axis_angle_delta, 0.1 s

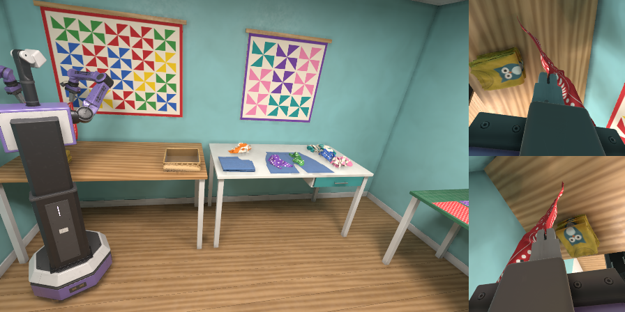R 538 -222 458, 21 22 -95, -68 -67 -31, 2. L 538 73 458, 21 -22 -95, 67 -67 30, 2. Base. Camera -1706 -70 881, 70 -60 -39, -62 -78 9

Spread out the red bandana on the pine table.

right position: 0.0 -0.8 0.0; rotation: -0.21 0.48 -0.85 0.1; gripper: 0.0
left position: 0.0 0.0 0.0; rotation: -0.37 -0.31 0.88 0.1; gripper: 0.0
base: 0.0 0.0 0.0
